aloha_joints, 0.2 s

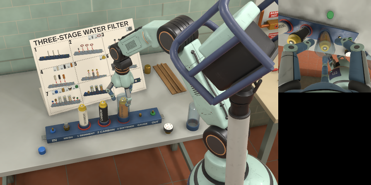R joints 28 26 100 4 48 135, 433 -237 158, 0 0 -100, -97 -24 0, 63, tips 0 -39 147, 36 19 147, -33 21 147. Torso joints 290. Base. Camera -3 930 1266, 23 -72 -65, -95 -30 1
[0.494, 0.453, 1.748, 0.077, 0.836, 2.355, 0.44, 0.000, -0.039, 0.147, 0.036, 0.019, 0.147, -0.033, 0.021, 0.147, 0.290, 0.000, 0.000, 0.000]

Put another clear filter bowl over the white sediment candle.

[0.495, 0.453, 1.747, 0.077, 0.837, 2.357, 0.47, 0.000, -0.042, 0.146, 0.037, 0.021, 0.147, -0.036, 0.022, 0.146, 0.290, 0.000, 0.000, 0.000]
